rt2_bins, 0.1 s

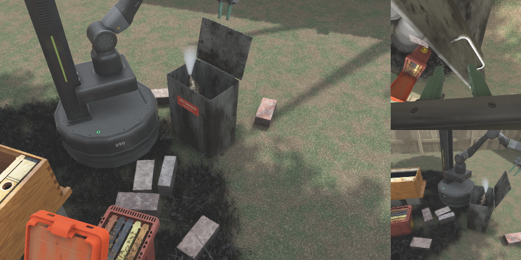R 663 -94 664, -36 -46 -81, 93 -11 -35, 36. Camera -117 -1586 1471, 27 67 -69, 92 -40 -2

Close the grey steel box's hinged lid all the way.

0 133 127 121 128 132 147 171
